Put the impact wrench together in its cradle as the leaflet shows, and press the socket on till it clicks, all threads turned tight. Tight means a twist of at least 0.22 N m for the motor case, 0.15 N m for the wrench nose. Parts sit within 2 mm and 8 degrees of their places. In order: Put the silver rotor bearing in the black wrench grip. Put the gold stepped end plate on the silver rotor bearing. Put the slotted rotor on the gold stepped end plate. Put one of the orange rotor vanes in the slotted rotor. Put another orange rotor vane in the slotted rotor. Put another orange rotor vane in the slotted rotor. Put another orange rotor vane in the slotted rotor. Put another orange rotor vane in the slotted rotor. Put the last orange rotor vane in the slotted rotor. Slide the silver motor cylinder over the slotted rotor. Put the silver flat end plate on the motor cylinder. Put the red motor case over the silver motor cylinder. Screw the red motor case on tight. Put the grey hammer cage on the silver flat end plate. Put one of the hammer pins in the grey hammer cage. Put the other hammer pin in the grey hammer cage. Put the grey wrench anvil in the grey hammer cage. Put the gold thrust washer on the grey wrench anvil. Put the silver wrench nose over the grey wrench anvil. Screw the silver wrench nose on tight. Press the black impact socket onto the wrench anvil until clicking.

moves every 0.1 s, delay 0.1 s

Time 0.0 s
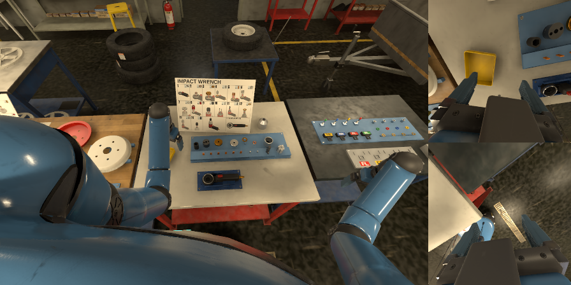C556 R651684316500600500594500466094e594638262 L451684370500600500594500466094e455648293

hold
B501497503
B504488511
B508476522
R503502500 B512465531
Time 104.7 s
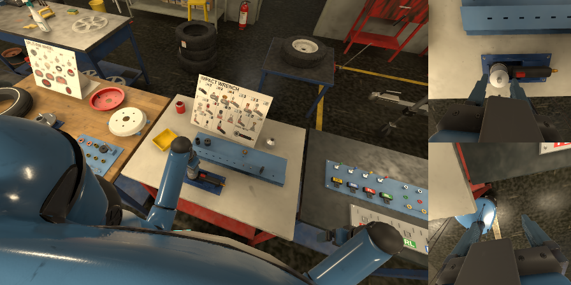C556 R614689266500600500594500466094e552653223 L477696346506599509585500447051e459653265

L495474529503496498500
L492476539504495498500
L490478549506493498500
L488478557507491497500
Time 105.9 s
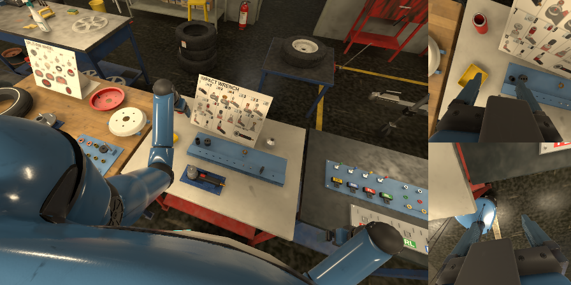C556 R614689266500600500594500466094e552653223 L462664409509593536597500476077e459639314

L488481559508491499500
L488481559508491499500
L488482559509491500500
L489483558509491500500
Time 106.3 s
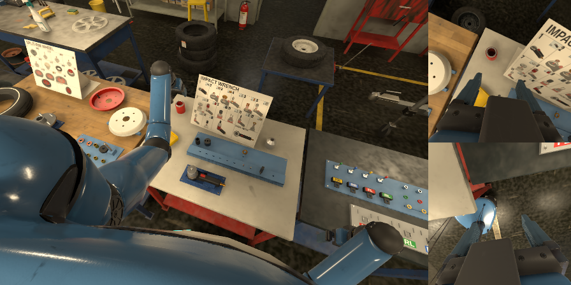C556 R614689266500600500594500466094e552653223 L456655435506587548599499490077e458626330

L490484551508492500500
L492486542507494500500
L495488531505496501500
L498490521503497501500
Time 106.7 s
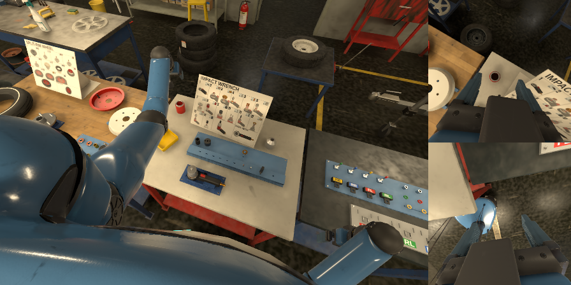C556 R614689265500600500594500466094e552653223 L451648457500581558600500501077e456608344

L501495511
L502500503501499500500
hold
hold
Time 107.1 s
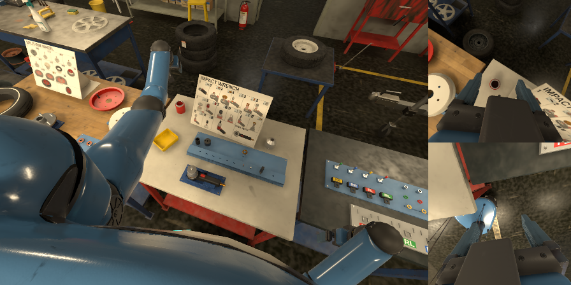C556 R614689266500600500594500466094e552653223 L449645463497580560600500505077e456601348

hold
hold
R501503501 L502502501
R501506501e496504496 L502505501e496504500
R502511500e496510497 L502510501e496510500
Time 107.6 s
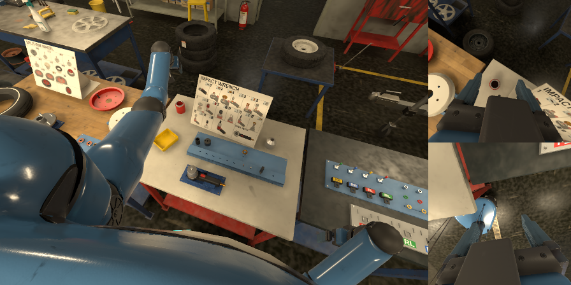C556 R614690266500600500594500466094e552653223 L450645463497580560600500505077e457601348

R502516500e496515497 L501516501e496516500
R501520501e496518496 L501520501e496519500
R501525501e495519496 L501525501e496521500
R502527501e495519496 L502527501e496521500
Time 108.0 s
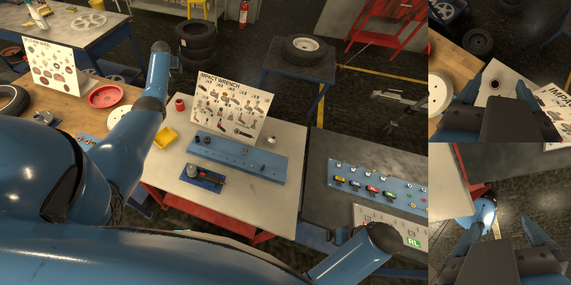C556 R614690266500600500594500466094e552653223 L449645463497580560600500504077e456601348

R501524501e495519496 L502524501e496520500
R501521500e496519496 L502520500e496520500
R501521500e496519496 L501520500e496520500
R501520500e496519497 L501520500e496520500
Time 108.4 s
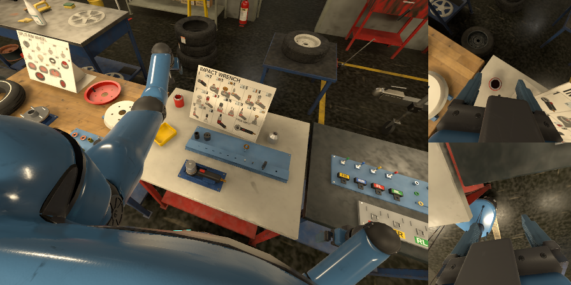C556 R614691266500600500594500466094e552654223 L449647463497580560600500504077e456602348

R501521501e496519497 L501520501e496520500
R502521501e496519497 L502520501e496520500
R502522501e496519497 L502521501e496520500
R502520500e496519497 L502520501e496520500
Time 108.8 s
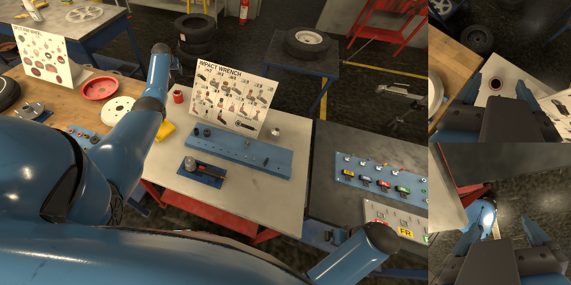C556 R614691266500600500594500466094e552653223 L449647463497580560600500504077e456601348

R501521500e496519497 L501521501e496520500
R501520501e496519497 L501520500e496520500
R501521501e496519497 L501520500e496520499
R501521500e496519497 L502520501e496520500
